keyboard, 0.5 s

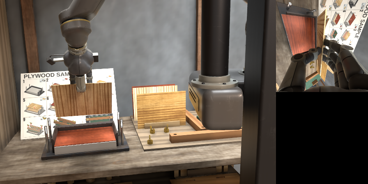R -216 196 1053, -11 78 61, -14 -62 77, 0, tips 0 -13 175, 30 8 177, 0 7 178, -30 7 177. Base. Camera 1265, -1 21 98, 100 3 0

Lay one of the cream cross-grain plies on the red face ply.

> f24 s1
